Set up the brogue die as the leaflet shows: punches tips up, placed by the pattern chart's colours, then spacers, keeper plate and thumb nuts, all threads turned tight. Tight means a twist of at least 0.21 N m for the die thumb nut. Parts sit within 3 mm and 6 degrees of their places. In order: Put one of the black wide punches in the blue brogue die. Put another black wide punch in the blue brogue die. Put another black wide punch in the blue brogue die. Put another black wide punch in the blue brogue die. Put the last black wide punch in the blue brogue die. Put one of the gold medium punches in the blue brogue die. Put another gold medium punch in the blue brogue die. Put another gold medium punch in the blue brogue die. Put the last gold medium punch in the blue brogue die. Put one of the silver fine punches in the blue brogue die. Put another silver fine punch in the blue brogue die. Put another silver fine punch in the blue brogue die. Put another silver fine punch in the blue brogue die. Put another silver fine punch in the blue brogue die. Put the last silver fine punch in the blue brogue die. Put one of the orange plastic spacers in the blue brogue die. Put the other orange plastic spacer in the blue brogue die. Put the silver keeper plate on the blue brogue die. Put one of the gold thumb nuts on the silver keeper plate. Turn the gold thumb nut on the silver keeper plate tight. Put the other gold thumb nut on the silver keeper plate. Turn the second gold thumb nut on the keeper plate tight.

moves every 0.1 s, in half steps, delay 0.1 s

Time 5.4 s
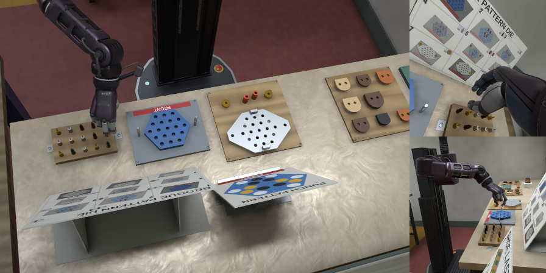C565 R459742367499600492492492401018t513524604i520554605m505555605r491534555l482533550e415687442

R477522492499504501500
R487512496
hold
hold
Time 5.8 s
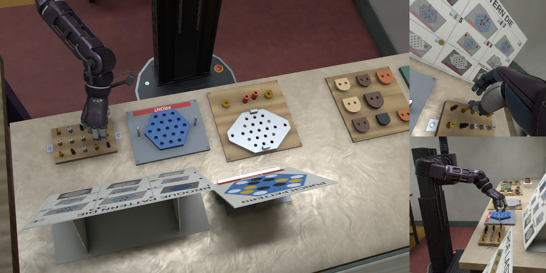C565 R454747365499600492488492401018t513524604i520554605m505555605r491534555l482533550e414688443

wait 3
R504498501
hold
R504498501
hold
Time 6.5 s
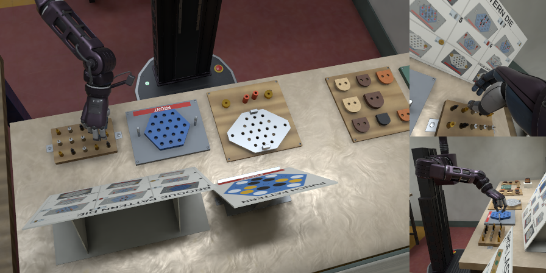C565 R454747366499600491488491401018t513524604i520554605m505555605r491534555l482533550e414688443

hold
hold
R503508503
R503520506
R503538506
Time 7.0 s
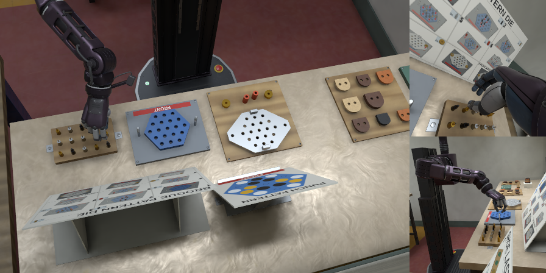C565 R454748366499600491488491401018t513524604i520554605m505555605r491534555l482533550e415688442

R501550504e505512491
R501558501499500499500e508514489
R500558500e511514486
R501550501e511508486
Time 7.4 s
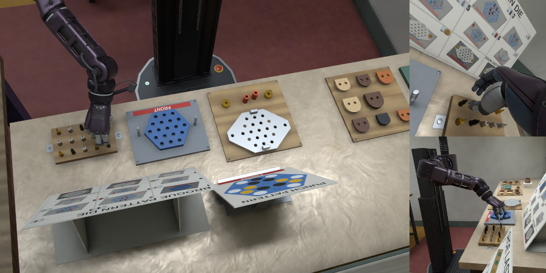C565 R454759366499600491488491401018t513524604i520554605m505555605r491534555l482533550e416690440

R501542501e510510487
R501532501
R501524501
R501512501500500500500
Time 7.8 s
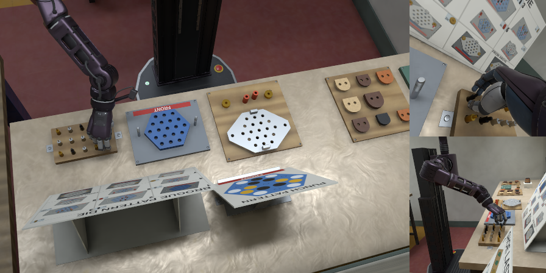C565 R454767366499600491488491401018t513524604i520554605m505555605r491534555l482533550e417692437

hold
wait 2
Rt500504500i500496500m500494500
hold
Rt500504500i500496500
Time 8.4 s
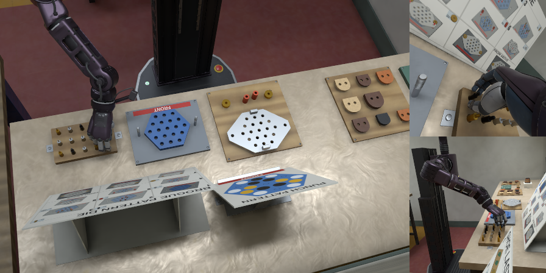C565 R454768366499600491488491401017t513525604i520554605m505554606r491534555l482533550e418692437

Rt500504500i500496500m500494499
Rt500504500i500496500m500494499
Rt500504500i500496500m500495500
Rt500501500i500495500
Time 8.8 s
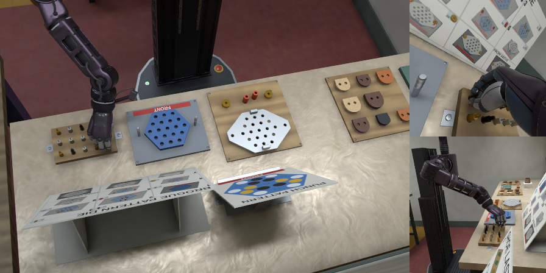C565 R454768366499600491488491401005t513530604i520549605m505546605r491534555l482533550e418692437

Rt500503499i500499499m500499499
Rt501508498i499497499m500497498r500500499l500500498
Rt501513495i499496498m500496497r500500497
R501492501t501509497i499497499m500497498l501500498
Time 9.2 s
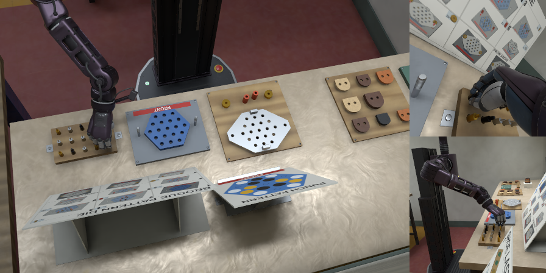C565 R454768366499600491488491401003t513530605i520547605m505545605r491534555l482533550e418692437

R503480500t500507497i499496498l501500498
R503458500t500506498r500500498
R501438501500496500500t500506498r500500498l500500498
R514426511500492500500
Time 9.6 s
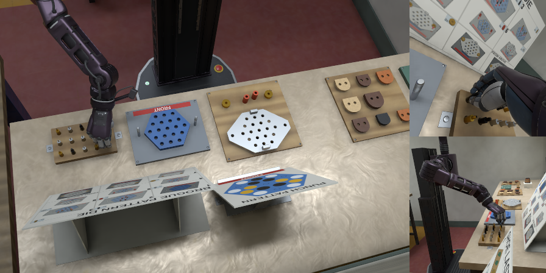C565 R454764366499600491488491401002t513532604i520548605m506545605r492534552l483533547e417691438

R537428528500488500500r500500498l500500498
R562444543500484500500
R582470554500482500500t501508497i499495498r500500498l501501498
R592490560501478501500t501509497m499496498r500501498
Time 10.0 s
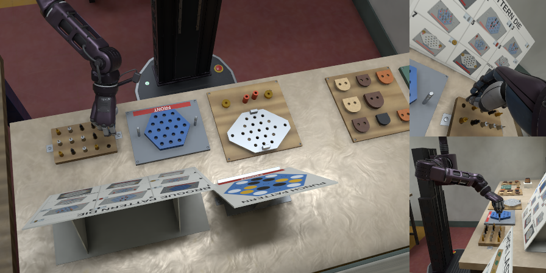C565 R461751371500600491496491401002t513532604i520548605m506545604r492534550l482533545e414690443

R595500563501478501500t501510497i498494498l500501499
R595502563500476500500l500501499e518494467
R590502562501478499500r500501499e522494460
R582508556501480499500i499492497m500498499l500501499e526496458
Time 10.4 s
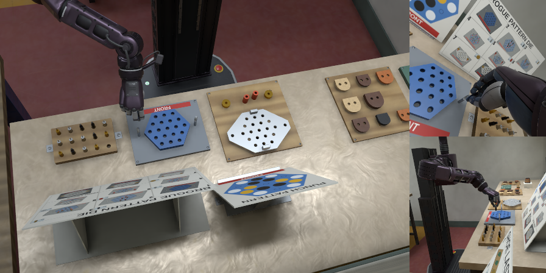C565 R479750383501600491511491401000t513533604i520548605m505543604r492535548l482534544e417689438

R569522547500482500500e529502458
R549536533500484500500
R529546519501488499500t500507498i498493498m500499500r499501499
R511544508t500505498i498494498
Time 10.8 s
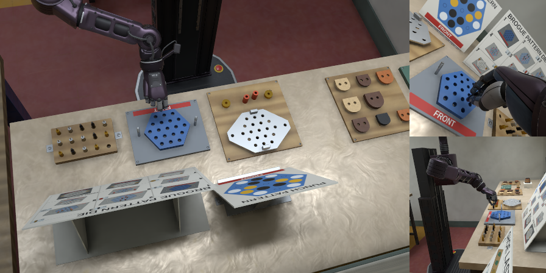C565 R492754392502600491524491403000t513533604i521548605m505543604r492535548l482535543e423689430

R503536503
R501524501m501500500
Rt500507498
hold
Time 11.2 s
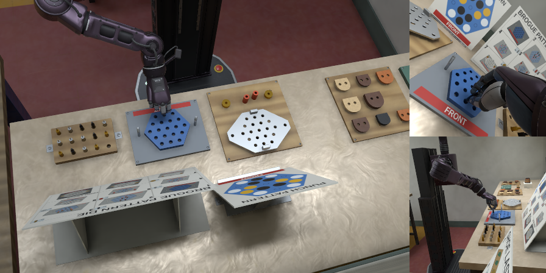C565 R494761393503600492526491404001t513532604i520548605m505543604r491536547l482535543e424692428

hold
hold
hold
R501502501
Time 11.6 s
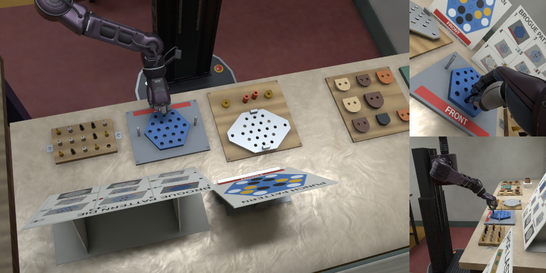C565 R494762393503600492526491404001t513532604i520548605m505543604r491536547l482535543e424693428

R500506500
R501510499
R501512499
R501512501
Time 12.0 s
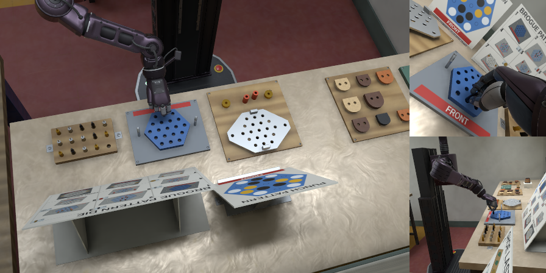C565 R494763393503600492526491404001t513532604i520548605m505543604r491536547l482535543e425693428

R501512501
R503510500
R503510500
R503508503i499493497
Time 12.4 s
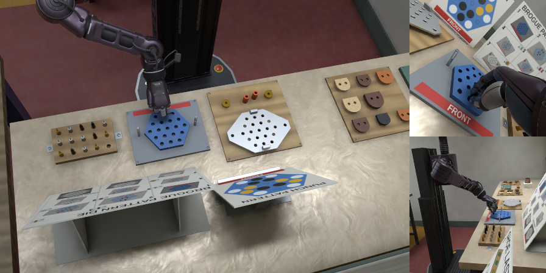C565 R494765393503600492526491404001t513532604i520548605m505543604r491536547l482535543e425694427

Rt501508497
hold
R503500500t501509497i498492498
Rt501510496i498492497m500498500
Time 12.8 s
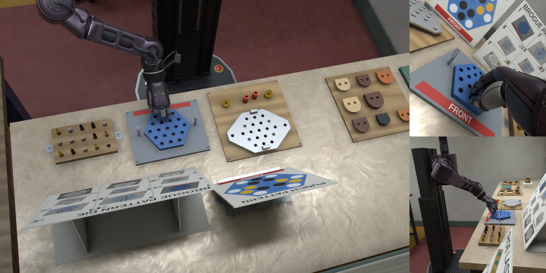C565 R494766393503600492526491404000t513533604i521548605m505543604r491536547l482535543e426695427

Rt501507498i498494498m500499500
Rt500502499i499498499
Rt500499500i500501500m500502500
Rt500497500i500503500m500504500
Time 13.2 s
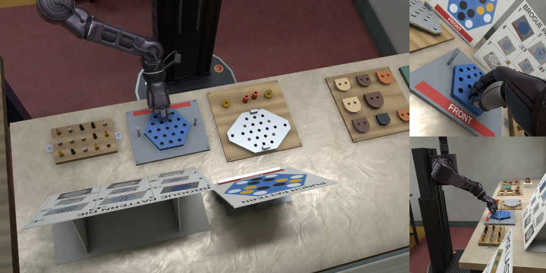C565 R494766393503600492526491404001t513532604i521548605m505543604r491536547l482535543e426695427

Rt500496500i500504500m500505500
Rt500497500
Rt500499500
Ri500499500m500502501
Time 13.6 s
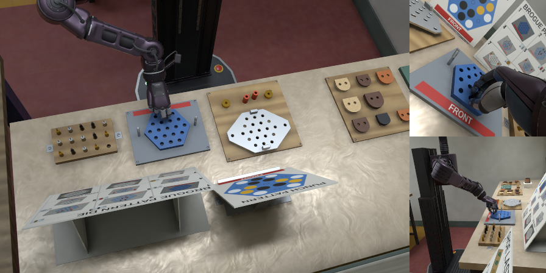C565 R494766393503600492526491404009t513528604i521552605m505547604r491536547l482535543e426695427

R501498501
R501486501
R500472500
R494452497t500499500i500501500m500502500r500500501l500499502
R481442490500502500500t500496500i500504500m500506500r500498505l500498504
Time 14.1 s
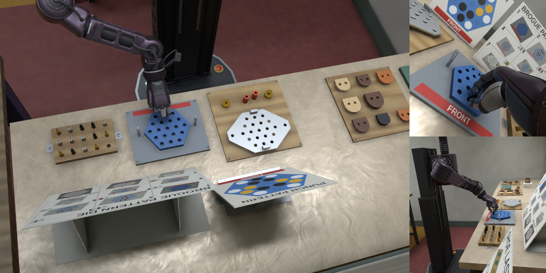C565 R494764393503600492526491404009t513529604i521551605m505549605r491536547l482535543e425694428

R453450477499506501500r500499504l500499503
R426468462500510500500r501497504
R407484452500512500500t500498500i499501500r500499504l501500501
R401494450500514500500r500499504
